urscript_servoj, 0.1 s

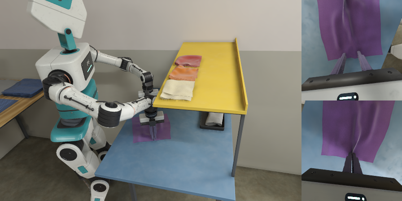R joints 78 35 -102 93 81 -69 -35, 462 -146 14, 0 7 -100, 100 9 1, 4. L joints 58 24 -73 93 63 -89 -22, 450 71 26, 0 -7 -100, -100 -8 0, 46. Torso joints 382. Base. Camera 497 -1097 841, -3 85 -52, 100 -2 -9
servoj([1.3674, 0.6112, -1.7837, 1.6308, 1.4103, -1.1957, -0.6026]) # right
rq_move(247) # right
servoj([1.0113, 0.4205, -1.2810, 1.6163, 1.0973, -1.5618, -0.3796]) # left
rq_move(163) # left
set_torso([0.382])
set_base([0.000, 0.000, 0.0000])

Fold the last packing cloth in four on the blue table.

servoj([1.3592, 0.6113, -1.7870, 1.6243, 1.4069, -1.1865, -0.6068]) # right
rq_move(242) # right
servoj([1.0100, 0.4172, -1.2824, 1.6090, 1.0949, -1.5584, -0.3824]) # left
set_base([0.000, 0.000, -0.0001])
